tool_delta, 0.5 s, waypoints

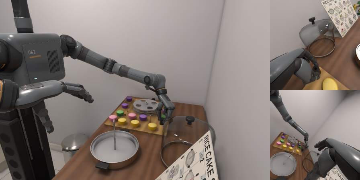R -182 213 391, 35 86 37, 60 -50 62, 96, tips 17 -13 122, 29 106 123, 6 107 125, -18 107 121. L 155 457 763, -22 96 -16, -72 -5 69, 7, tips 16 -29 123, 25 -63 125, 6 -44 68, -13 -40 60. Base. Camera 544, 0 35 94, 100 -1 0

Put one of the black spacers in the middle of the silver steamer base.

R500500500 L605530463501501498493t502490497i499510497m500499495r500499497 B500500500
